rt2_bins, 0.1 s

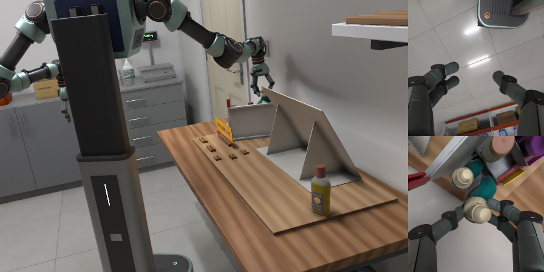R 474 -595 212, 1 -12 -99, 41 91 -11, 29, tips 0 -24 145, 12 23 147, -12 20 147. L 233 299 216, 0 0 -100, -100 0 0, 49, tips 0 34 146, 12 -33 147, -12 -33 147. Base. Camera -1365 -617 667, 93 17 -34, 15 -98 -10

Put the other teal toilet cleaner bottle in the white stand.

0 127 127 120 128 128 128 227 128 128 128 128 128 128 128 128 128 128 128 128 128 128 128 155 128 128 128 128 128 128 128 128 128 128 128 128
